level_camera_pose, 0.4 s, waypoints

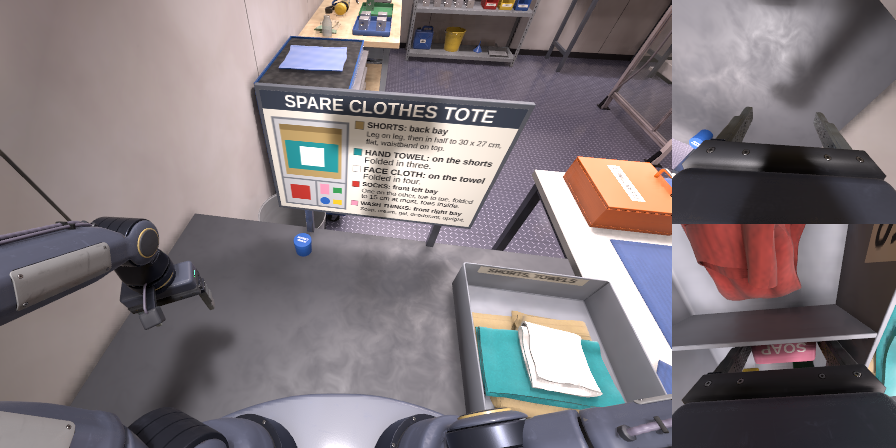R 519 763 3, 8 100 -2, 15 0 99, 95. L -301 554 258, 0 100 0, -94 0 -34, 89. Base. Head 0 49. Camera 785, 0 75 66, 100 0 0
R630691251508600498515500599095 L425639314500600500406500466089 B500500500 E500500

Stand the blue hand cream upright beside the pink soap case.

R630691251508600498515500599092 L425639315 E500499
